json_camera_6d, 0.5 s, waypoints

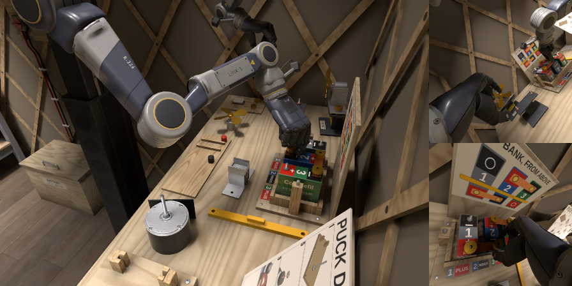R 203 9 738, 5 82 57, 59 44 -68, 17, tips 14 24 124, 15 68 126, 7 45 62, -10 43 56, -22 41 51. L 182 -312 978, 41 90 17, -56 10 82, 31, tips 15 -15 125, 15 -78 125, 6 -43 74, -10 -41 66, -22 -39 59. Base. Camera 574, -5 -82 -57
{"right": {"position": [0.203, 0.009, 0.738], "rotation": [0.805, -0.375, 0.459, 0.590, 0.437, -0.679], "gripper": 0.017, "thumb": [0.014, 0.024, 0.124], "index": [0.015, 0.068, 0.126], "middle": [0.007, 0.045, 0.062], "ring": [-0.010, 0.043, 0.056], "little": [-0.022, 0.041, 0.051]}, "left": {"position": [0.182, -0.312, 0.978], "rotation": [-0.719, 0.428, -0.548, -0.564, 0.101, 0.819], "gripper": 0.031, "thumb": [0.015, -0.015, 0.125], "index": [0.015, -0.078, 0.125], "middle": [0.006, -0.043, 0.074], "ring": [-0.010, -0.041, 0.066], "little": [-0.022, -0.039, 0.059]}, "base": [0.000, 0.000, 0.000]}

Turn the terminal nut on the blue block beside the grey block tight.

{"right": {"position": [0.203, 0.009, 0.738], "rotation": [-0.087, -0.565, 0.820, 0.995, -0.090, 0.044], "gripper": 0.015, "thumb": [0.015, 0.025, 0.124], "index": [0.015, 0.068, 0.125], "middle": [0.007, 0.043, 0.072], "ring": [-0.010, 0.039, 0.065], "little": [-0.022, 0.040, 0.057]}, "left": {"position": [0.183, -0.311, 0.978], "rotation": [-0.718, 0.430, -0.547, -0.564, 0.101, 0.819], "gripper": 0.030, "thumb": [0.015, -0.015, 0.125], "index": [0.015, -0.078, 0.125], "middle": [0.006, -0.044, 0.074], "ring": [-0.010, -0.041, 0.065], "little": [-0.021, -0.039, 0.059]}, "base": [0.000, 0.000, 0.000]}
